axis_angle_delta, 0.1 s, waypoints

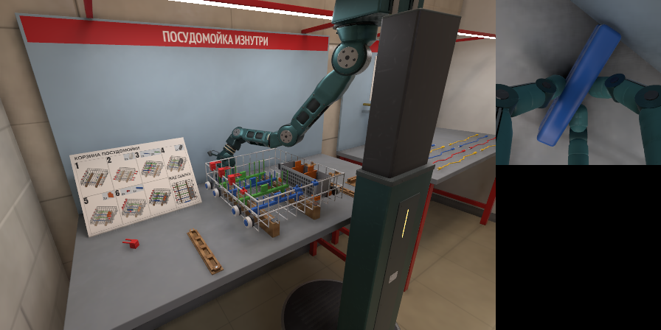R 556 269 24, 24 2 -97, 10 -100 0, 23, tips 0 -22 153, 16 9 151, -16 9 151. Base. Camera -480 731 505, 81 -47 -34, -51 -86 -4

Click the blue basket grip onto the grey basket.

position: 0.0 0.0 0.4; rotation: 0.55 -0.07 0.83 0.8; gripper: 0.2; thumb: 0.0 2.4 -1.2; index: -2.3 -1.3 -1.5; middle: 2.3 -1.3 -1.4
base: 0.0 0.0 0.0
